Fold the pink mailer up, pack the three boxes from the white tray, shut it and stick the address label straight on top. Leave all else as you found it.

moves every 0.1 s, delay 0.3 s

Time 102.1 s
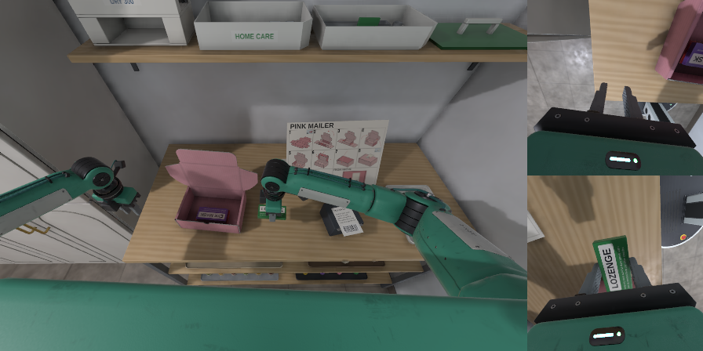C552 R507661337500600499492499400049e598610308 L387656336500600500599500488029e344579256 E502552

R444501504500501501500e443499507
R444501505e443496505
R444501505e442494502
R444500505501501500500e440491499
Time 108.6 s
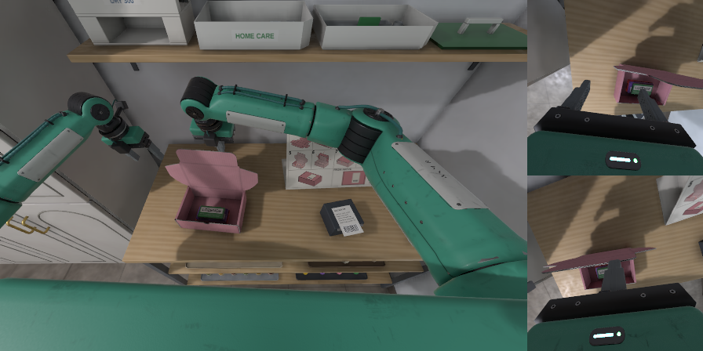C552 R468613370503597526599499489000e557568332 L404624369519597514598483490086e356589279 E502552

R499509481
R499513476499500500500e501506499
R499517475e502510498
R499522476e500514497
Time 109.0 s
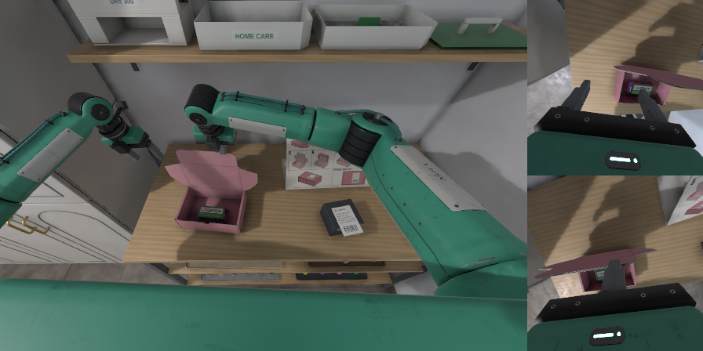C552 R469617369503596526599500489000e557571332 L404623370519597514598483490086e355589279 E502552

R499528478
R499529481
R499528482
R500530487
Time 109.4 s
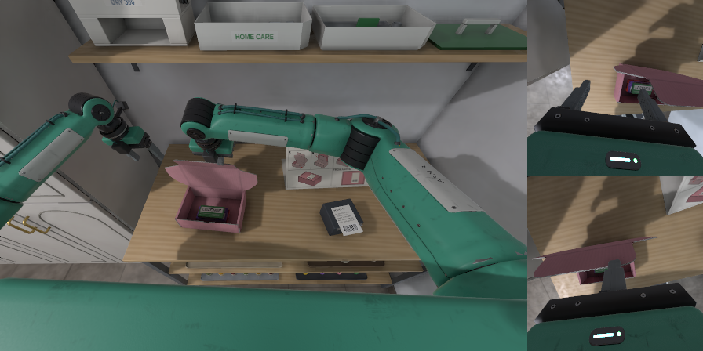C552 R468620360503596526599500489000e558573332 L404624370519597514598483490086e355589280 E502552

R500531493
R502530501
R502523505500500500510e499509497
R502495502500500500508e500494502
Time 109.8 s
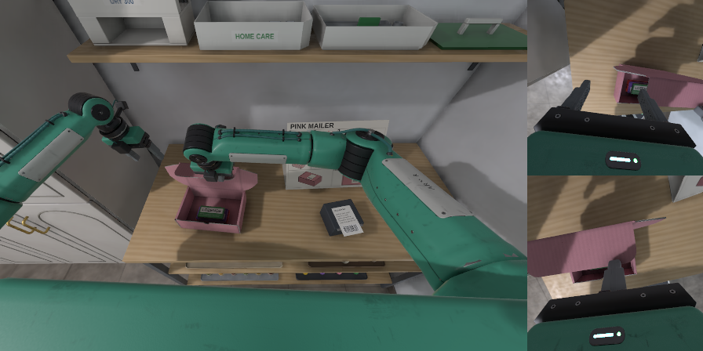C552 R467632352503597526599500489000e558581329 L404624370519597514598483490086e355589279 E502552

R502465498500500501522e501482506 L503499499500501500505
R505454503500498503500 L511501501499504498500
R509461511499496505535 L520505504499507495507
R515482518497493508500 L525507507499509494500
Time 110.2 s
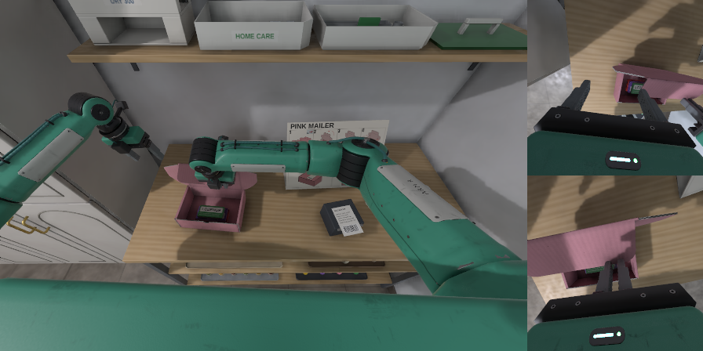C552 R467639353503597525599500489007e558583328 L404624370519597514598483490086e356589279 E502552

R520501521496490512531 L526507508499509494506
R523511520495489514500 L525507507499509495500
R523511520496489514531 L525507506499509495505
R522511519496489513500 L524506505499509494500
